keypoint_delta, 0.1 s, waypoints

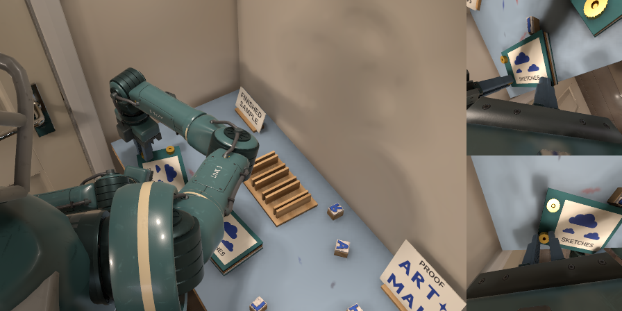R -247 937 823, 0 100 0, 66 0 -75, 18. L -225 940 697, 12 81 57, -23 58 -78, 0. Base. Camera 978, -3 76 65, 100 4 0

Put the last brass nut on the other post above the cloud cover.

R500504501532500498469499498 L500503501499502498499502498 B500500500
